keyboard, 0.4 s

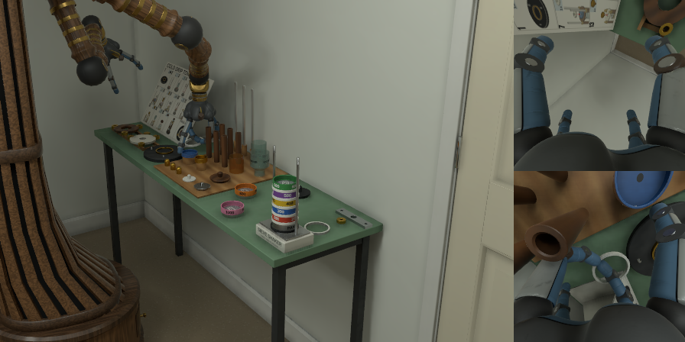R -224 908 2548, -1 100 -1, -79 0 61, 0, tips 0 -11 163, 116 0 177, 0 7 162, -116 0 177. L -619 706 2909, 19 82 54, 12 53 -84, 195, tips 0 110 179, 110 0 179, 0 -110 179, -110 0 179. Base. Camera 951, 0 37 93, 100 0 0

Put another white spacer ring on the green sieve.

R> a5 r84 s9 e2 j1
